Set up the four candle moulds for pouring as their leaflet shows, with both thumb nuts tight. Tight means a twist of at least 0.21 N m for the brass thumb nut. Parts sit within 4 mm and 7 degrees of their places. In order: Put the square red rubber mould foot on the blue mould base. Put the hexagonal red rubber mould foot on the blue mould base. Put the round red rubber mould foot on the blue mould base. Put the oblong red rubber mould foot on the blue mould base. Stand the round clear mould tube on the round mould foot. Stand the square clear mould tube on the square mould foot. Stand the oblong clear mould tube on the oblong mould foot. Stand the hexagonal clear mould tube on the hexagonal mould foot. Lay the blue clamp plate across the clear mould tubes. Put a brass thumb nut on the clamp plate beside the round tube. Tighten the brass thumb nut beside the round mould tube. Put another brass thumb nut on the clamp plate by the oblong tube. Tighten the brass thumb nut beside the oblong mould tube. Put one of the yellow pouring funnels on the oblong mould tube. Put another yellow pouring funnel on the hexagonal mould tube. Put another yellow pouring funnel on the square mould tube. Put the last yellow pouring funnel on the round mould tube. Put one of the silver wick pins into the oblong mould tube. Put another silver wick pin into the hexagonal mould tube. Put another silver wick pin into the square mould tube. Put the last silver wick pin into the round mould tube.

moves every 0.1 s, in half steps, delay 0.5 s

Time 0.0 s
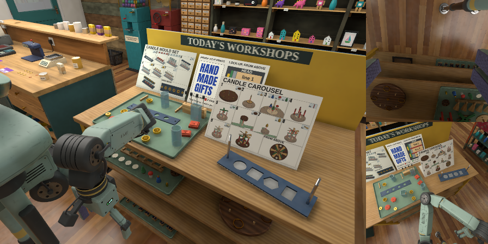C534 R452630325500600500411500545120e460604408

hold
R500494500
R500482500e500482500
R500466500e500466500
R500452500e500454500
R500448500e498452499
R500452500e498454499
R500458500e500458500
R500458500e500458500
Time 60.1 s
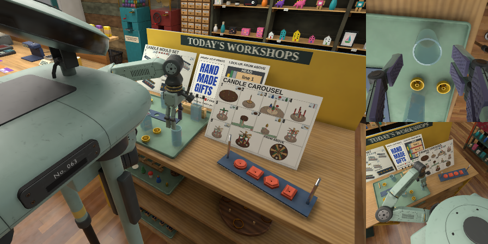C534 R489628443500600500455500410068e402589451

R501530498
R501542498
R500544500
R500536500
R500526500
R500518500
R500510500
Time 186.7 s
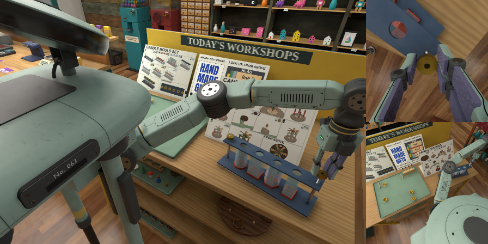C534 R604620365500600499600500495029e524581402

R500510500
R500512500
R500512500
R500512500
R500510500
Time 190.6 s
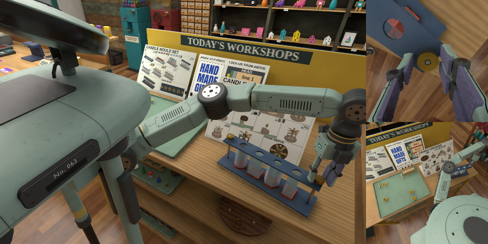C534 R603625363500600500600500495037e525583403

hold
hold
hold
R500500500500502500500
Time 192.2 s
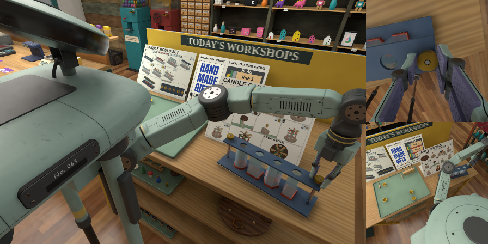C534 R604626363500600500541500409027e526586404

R500500500500610500500
R500500500500612500500
R500500500500612500500
R500500500500610500500
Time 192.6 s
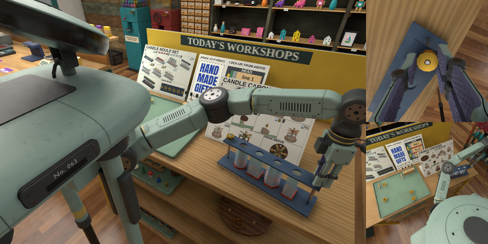C534 R604626363500600500461500408027e526587404

R499500502500612500500
R499500502500614500500
R499500502500612500500
R500500500500612500500
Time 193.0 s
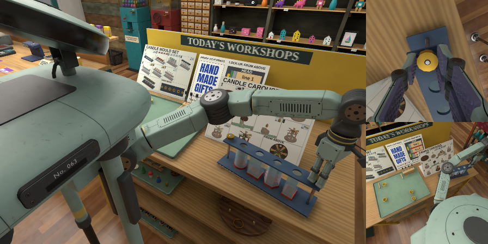C534 R604626363500600500406500466027e527589404

R499500502500612500500
R499500502500610500500
R499500502500614500500
R499500502500614500500
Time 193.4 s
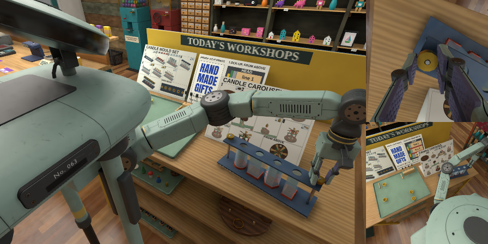C534 R604626363500600500411500545027e527590404

R499500502500610500500
R499500502500602500500
R499500502500564500500
hold
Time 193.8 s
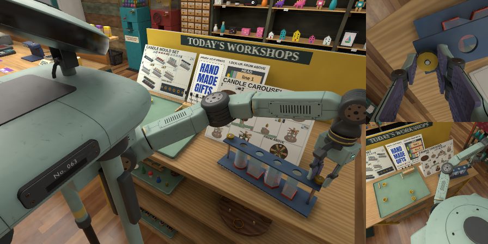C534 R604626363500600500473500596027e528591404

hold
R500500500500500500514
R500500500500500500510
hold
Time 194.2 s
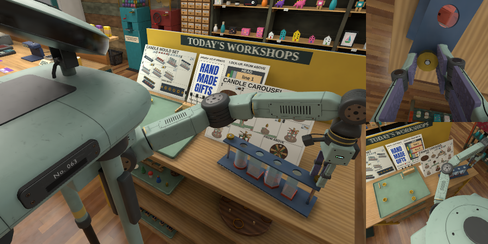C534 R604626363500600500538500592027e528592404

R500500500
hold
R500500500500490500500
R500500500500474500500
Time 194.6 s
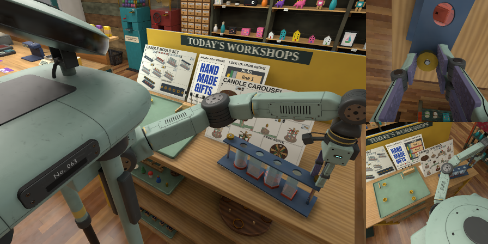C534 R604626363500600500540500592034e528592404

R500500500500448500500
R500500500500416500500
R502500501500396500500
R502500501500390500500
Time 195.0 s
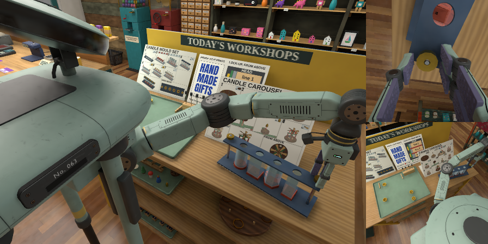C534 R604626363500600500535500594037e528592404

R500500500500390500500
R500500500500392500500
R500500500500392500500
R500500500500392500500
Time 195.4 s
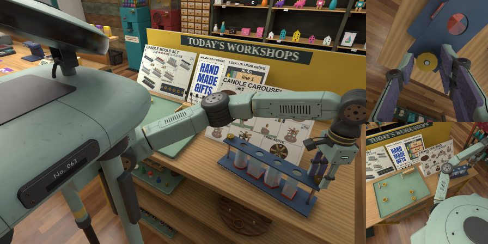C534 R604626363500600500484500599037e528591404

R500500500500390500500
R500500500500392500500
R500500500500388500500
R499500502500392500500
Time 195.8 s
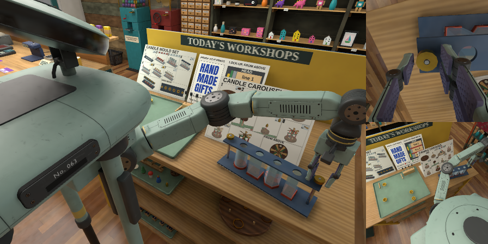C534 R604626363500600500418500557037e527590404

R499500502500390500500
R500498500500390500500e500500500
R500498500500392500500
R500500500500392500500
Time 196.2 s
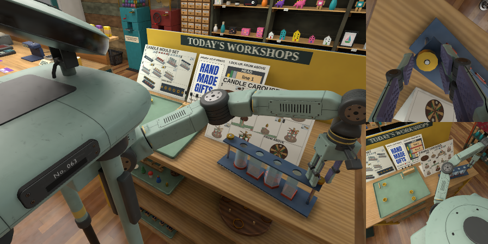C534 R604626363500600500402500480037e527589404

R500500500500390500500
R500500500500392500500
R500502500500390500500
R500500500500392500500
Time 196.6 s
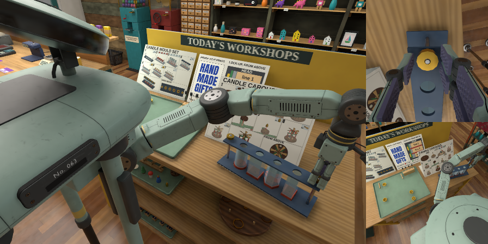C534 R604626363500600500446500416037e527588404

R499500502500390500500
R500500500500390500500
R500500500500390500500
R500500500500390500500
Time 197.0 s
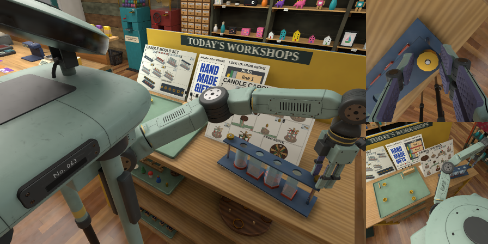C534 R604626363500600500523500403037e526586404

R498500499500392500500
R500500500500392500500
R500498500500392500500
R500500500500388500500
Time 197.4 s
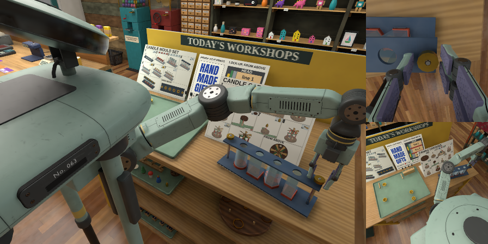C534 R604626363500600500586500450037e525584404

R499500497500418500500
R500500500500462500500
hold
R500500500
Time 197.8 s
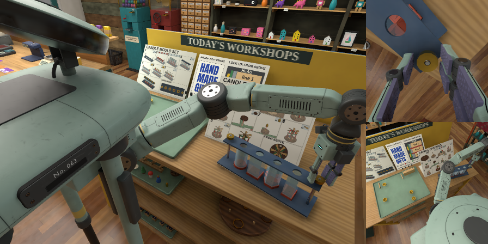C534 R604626363500600500596500526037e525582403

R500500500500500500480
hold
hold
hold
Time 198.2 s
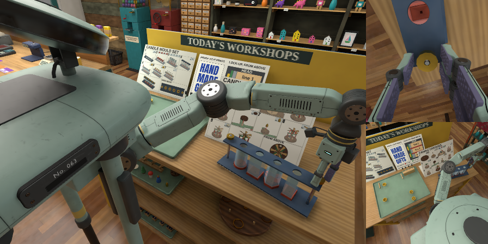C534 R604626363500600500580500560037e524581403

hold
hold
hold
hold
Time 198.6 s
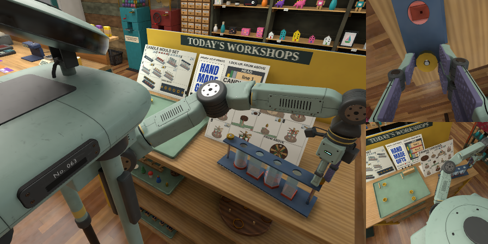C534 R604626363500600500580500560028e524581403

hold
R500500500500510500500
R500500500500524500500
R500500500500552500500
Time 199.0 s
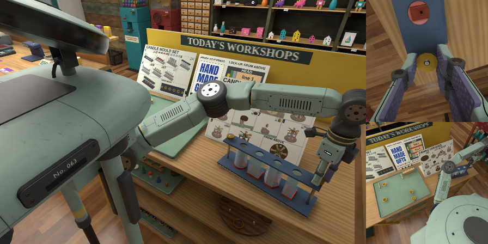C534 R604626363500600500580500560027e524581403

R501500498500584500500
R500500500499604502500
R498500499499610502500
R498500499500612500500
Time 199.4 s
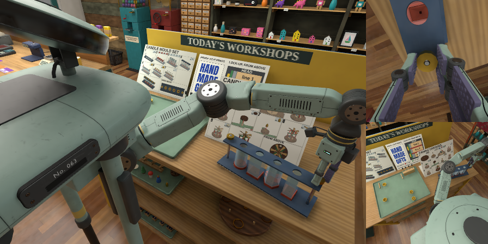C534 R604626363500600500585500553027e524581403

R498500499500612500500
R498500499499608502500
R498500499499608502500
R498500499500608500500
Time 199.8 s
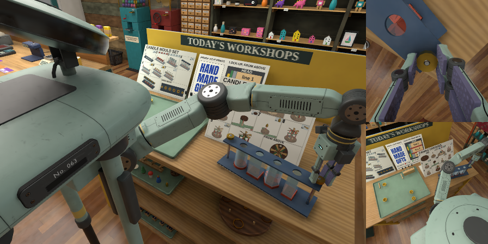C534 R604626363500600500599500487027e525583403

R497500501500608500500
R497500501500610500500
R497500501500612500500
R497500501502612501500
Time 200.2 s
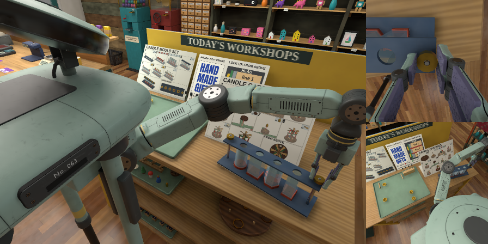C534 R604626363500600500559500419027e526585404

R499500502502610501500
R499500502500610500500
R499500502500608500500
R499500502502608501500
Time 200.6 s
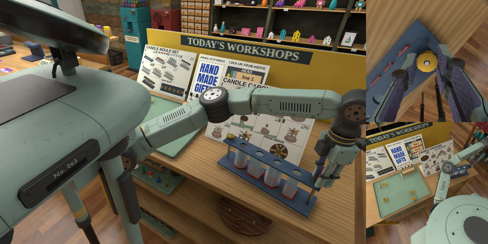C534 R604626363500600500483500402027e526587404

R499500502500610500500
R501500503500610500500
R501500503501612498500
R501500503501610498500
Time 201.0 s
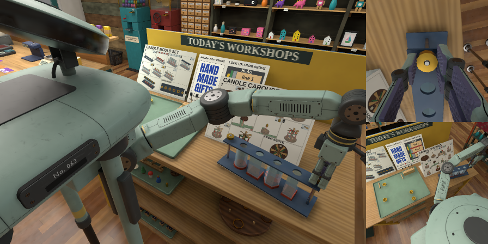C534 R604626363500600500417500444027e527589404

R501500503501610498500
R501500503501608498500
R502500501500608500500
R502500501500610500500
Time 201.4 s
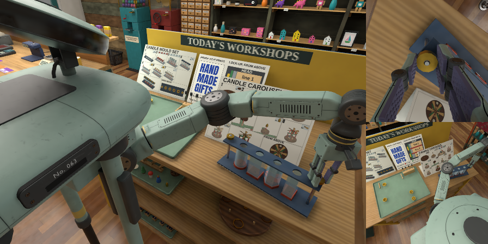C534 R604626363500600500402500522027e527590404

R502500501501608498500
R502500501499610497500
R502500501498608499500
R502500501500582500500
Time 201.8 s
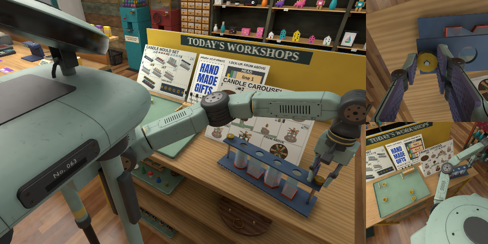C534 R603626363500600500448500586027e528591404

R501500498500540500500
hold
hold
R501500498500500500514
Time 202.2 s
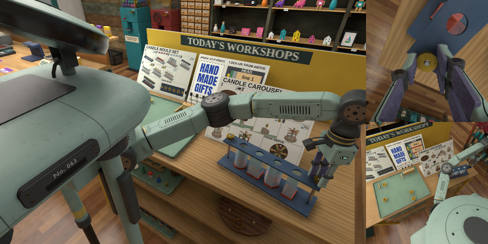C534 R603626363500600500533500594027e528592404

R501500498498500499510
hold
hold
R500500500500496500500
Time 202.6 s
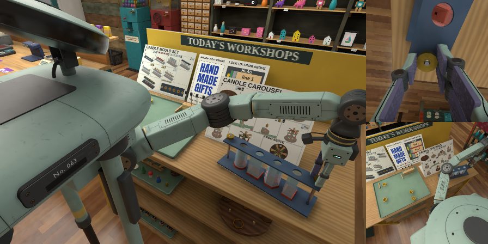C534 R603626363500600500542500591027e528592404

R500500500500482500500
R500500500500462500500
R500500500500432500500
R500500500500406500500
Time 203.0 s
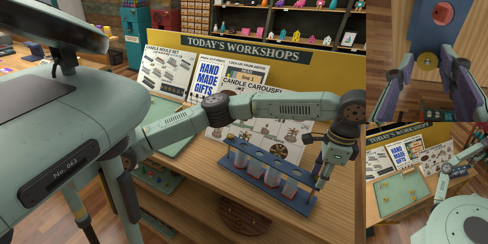C534 R604626363500600499542501591037e528592405

R502500501500392500500
R502500501500390500500
R500500500500388500500
R500500500500392500500
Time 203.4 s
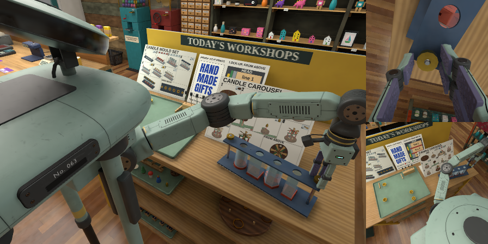C534 R604626363500600499515500599037e528592405

R500500500500392500500
R500500500500390500500
R500500500500388500500
R500500500500392500500
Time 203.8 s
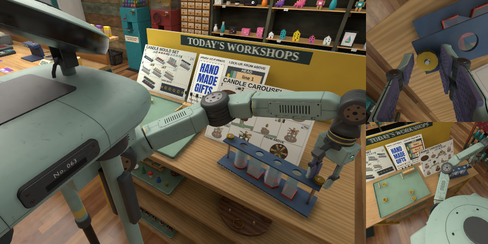C534 R604626363501600500440500580037e527591405

R500500500500390500500e501502498
R500500500500390500500
R500500500498390499500
R500500500498390499500
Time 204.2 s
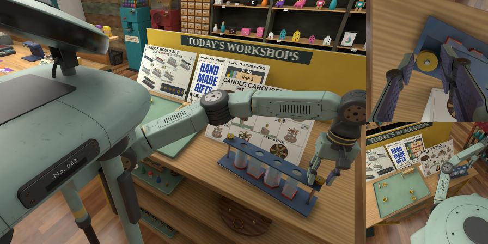C534 R604626363500600501401500512037e527589404

R499500502500392500500
R499500502500392500500
R500500500500388500500
R500500500500392500500
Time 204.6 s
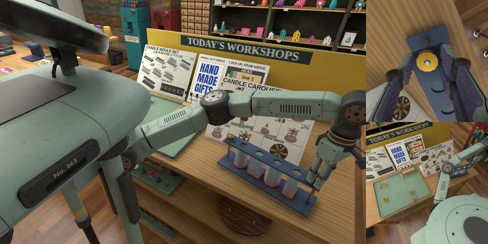C534 R604626363500600500422500437037e527589404

R500500500500394500500
R500500500500392500500
R500500500500390500500
R498498499500388500500
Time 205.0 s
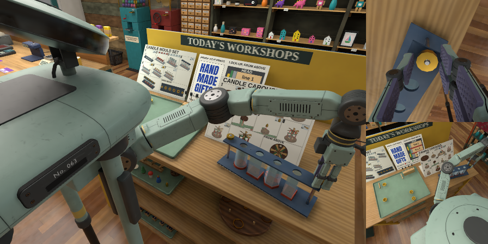C534 R604626363500600500502500400037e526587404

R498498499500390500500
R500500500500392500500
R500500500500390500500
R500500500500392500500
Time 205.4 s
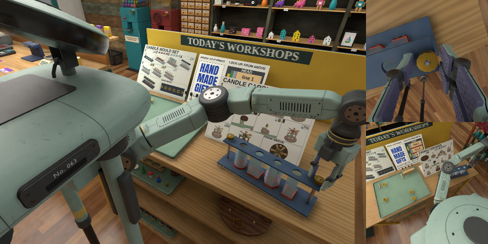C534 R604626363500600500565500424037e526586404

R500500500498390499500
R500500500498400499500
R500500500500440500500
hold
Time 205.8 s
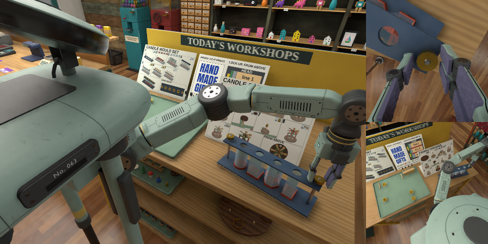C534 R604626363500600500600500495037e525583403

hold
R500500500499500502480
hold
hold
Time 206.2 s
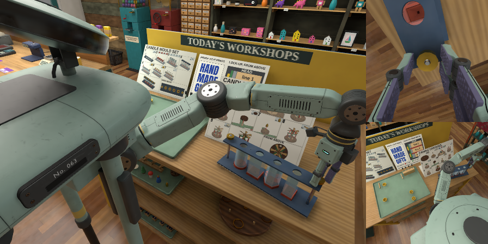C534 R604626363500600500582500557037e524581403

hold
hold
hold
hold
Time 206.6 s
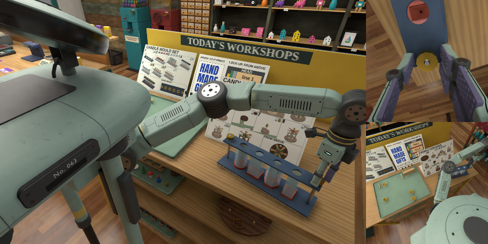C534 R604626363499600500581501559033e524582403

hold
hold
R500500500500510500500
R500500500500526500500
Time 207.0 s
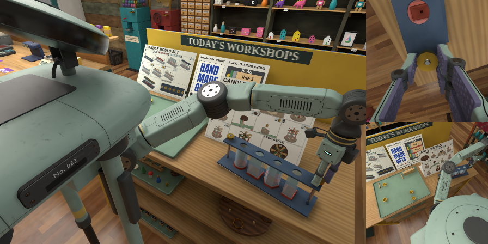C534 R604626363499600500581501558027e524582403

R500500500500554500500
R500500500500584500500
R500500500500604500500
R500500500498608499500
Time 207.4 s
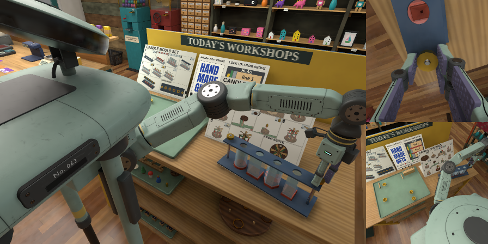C534 R604626363499600500583501556027e525582403

R500500500498610499500
R500500500500612500500
R500500500500610500500
R500500500500608500500
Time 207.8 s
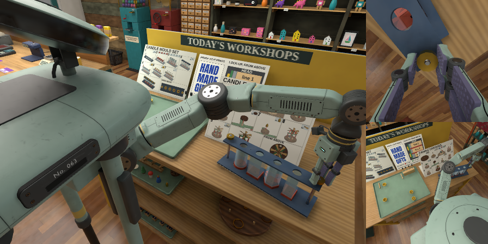C534 R604626363499600500600501505027e525583403

R500500500500610500500
R500500500500610500500
R500500500500612500500
R500500500500610500500
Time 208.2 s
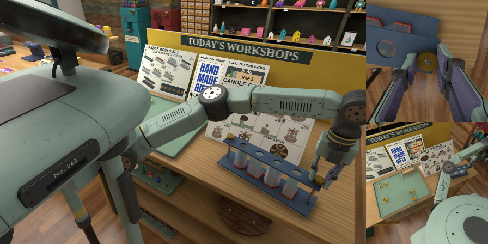C534 R604626363499600500566501424027e526585404

R500500500500610500500
R500500500500610500500
R500500500500610500500
R500500500500612500500
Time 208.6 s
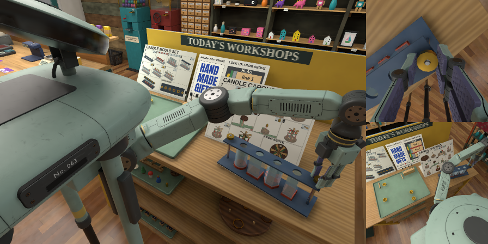C534 R604626363500600501501501400027e526587404

R500500500500608500500
R500500500500608500500
R500500500500610500500
R500500500500610500500
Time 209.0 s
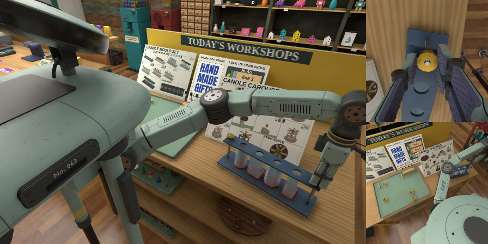C534 R604626363500600501429501430027e527589404

R500500500500608500500
R500500500500610500500
R500500500500608500500
R500500500500610500500
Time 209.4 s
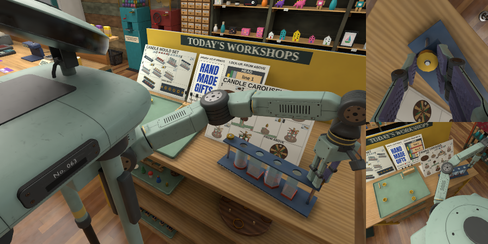C534 R604626363501600500401501513027e527590405

R500500500500608500500
R500500500500610500500
R500500500500610500500
R500500500500608500500
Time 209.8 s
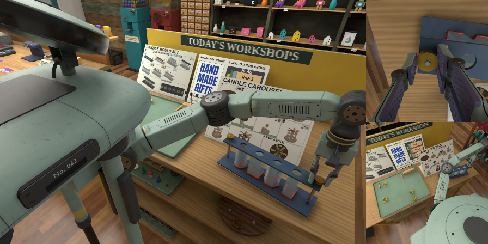C534 R604626363501600500433501574027e528591405

R500500500500582500500
R500500500500538500500
hold
hold
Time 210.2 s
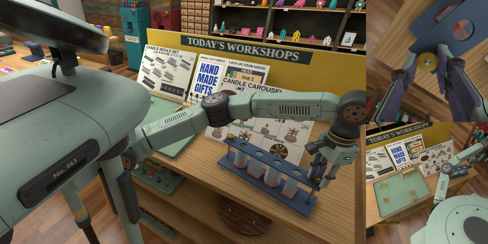C534 R604626363500600499506501600027e528592405

R500500500500500500514
R500500500500500500510
hold
hold
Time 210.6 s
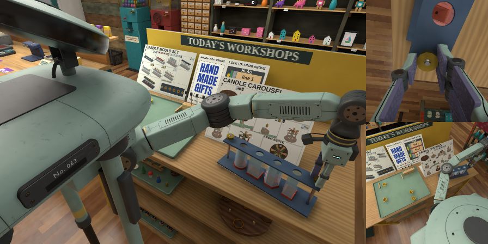C534 R604626363500600499542501591027e528592405

hold
R500500500500490500500
R500500500500474500500
R500500500500446500500
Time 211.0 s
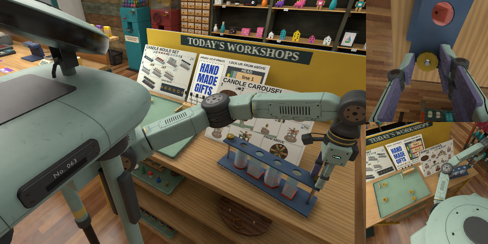C534 R604626363500600499542501591037e528592405

R500500500500416500500
R502500501500396500500
R502500501500390500500
R500500500500390500500
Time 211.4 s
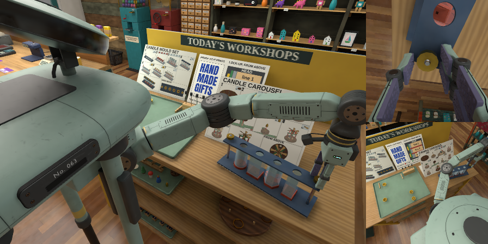C534 R604626363500600499535501594037e528592405

R500500500500392500500
R500500500500392500500
R500500500500394500500
R500500500500392500500e501502498
